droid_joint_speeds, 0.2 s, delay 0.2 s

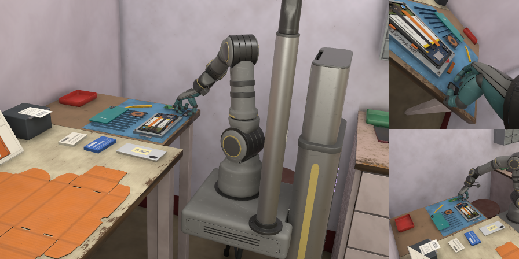R joints 21 4 -37 118 48 48 -85, 350 -260 1, 1 3 -100, 100 -2 1, 12, tips 14 22 91, 14 56 91, 5 37 59. Torso joints 340. Base. Camera -214 1134 581, 32 -86 -39, -93 -36 3

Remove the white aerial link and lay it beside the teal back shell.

[-0.01, -0.02, 0.00, -0.05, -0.05, 0.04, 0.07, 0.85, 0.000, 0.000, 0.000, 0.000, 0.000, 0.000, 0.000, 0.000, 0.000, 0.000, 0.000, 0.000, 0.00]
